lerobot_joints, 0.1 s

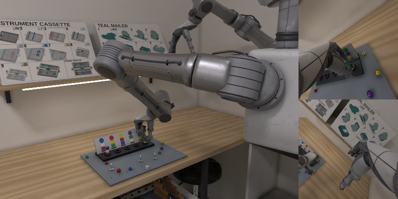R joints 102 65 -56 106 -95 97 -117, 544 -140 451, 0 0 -100, 100 0 0, 104, tips 9 -10 133, 25 112 135, 7 113 135, -11 113 131. L joints 94 38 -117 116 37 -64 125, 621 44 50, 2 1 -100, -100 -5 -2, 2, tips 18 -38 122, 18 -65 124, 7 -48 69, -11 -45 61. Torso joints 742. Base. Camera -158 824 497, 67 -70 -23, -73 -69 -2
{"right_j1.pos": 102.1, "right_j2.pos": 64.9, "right_j3.pos": -55.9, "right_j4.pos": 105.6, "right_j5.pos": -94.9, "right_j6.pos": 96.9, "right_j7.pos": -117.1, "right_grip.pos": 100, "right_thumb_x.pos": 8.8, "right_thumb_y.pos": -10.0, "right_thumb_z.pos": 133.1, "right_index_x.pos": 24.9, "right_index_y.pos": 112.3, "right_index_z.pos": 134.9, "right_middle_x.pos": 6.5, "right_middle_y.pos": 112.7, "right_middle_z.pos": 135.3, "right_ring_x.pos": -11.4, "right_ring_y.pos": 113.1, "right_ring_z.pos": 131.3, "left_j1.pos": 93.9, "left_j2.pos": 37.9, "left_j3.pos": -117.0, "left_j4.pos": 115.9, "left_j5.pos": 36.5, "left_j6.pos": -64.2, "left_j7.pos": 124.6, "left_grip.pos": 2, "left_thumb_x.pos": 17.7, "left_thumb_y.pos": -38.4, "left_thumb_z.pos": 122.2, "left_index_x.pos": 18.5, "left_index_y.pos": -64.9, "left_index_z.pos": 123.7, "left_middle_x.pos": 6.6, "left_middle_y.pos": -47.7, "left_middle_z.pos": 69.3, "left_ring_x.pos": -10.6, "left_ring_y.pos": -45.5, "left_ring_z.pos": 61.5, "t1.pos": 742.4, "forward.pos": 0.0, "left.pos": 0.0, "turn_left.pos": 0.0}

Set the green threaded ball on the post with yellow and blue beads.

{"right_j1.pos": 101.8, "right_j2.pos": 65.0, "right_j3.pos": -56.0, "right_j4.pos": 106.1, "right_j5.pos": -95.1, "right_j6.pos": 96.7, "right_j7.pos": -116.8, "right_grip.pos": 100, "right_thumb_x.pos": 8.8, "right_thumb_y.pos": -9.9, "right_thumb_z.pos": 133.1, "right_index_x.pos": 24.9, "right_index_y.pos": 112.2, "right_index_z.pos": 134.9, "right_middle_x.pos": 6.5, "right_middle_y.pos": 112.7, "right_middle_z.pos": 135.4, "right_ring_x.pos": -11.4, "right_ring_y.pos": 113.0, "right_ring_z.pos": 131.4, "left_j1.pos": 93.0, "left_j2.pos": 41.5, "left_j3.pos": -119.1, "left_j4.pos": 115.1, "left_j5.pos": 28.4, "left_j6.pos": -52.1, "left_j7.pos": 114.9, "left_grip.pos": 0, "left_thumb_x.pos": 18.1, "left_thumb_y.pos": -44.0, "left_thumb_z.pos": 120.5, "left_index_x.pos": 19.5, "left_index_y.pos": -59.5, "left_index_z.pos": 121.4, "left_middle_x.pos": 6.6, "left_middle_y.pos": -47.7, "left_middle_z.pos": 69.3, "left_ring_x.pos": -10.6, "left_ring_y.pos": -45.5, "left_ring_z.pos": 61.4, "t1.pos": 746.4, "forward.pos": -0.2, "left.pos": 0.0, "turn_left.pos": 0.0}
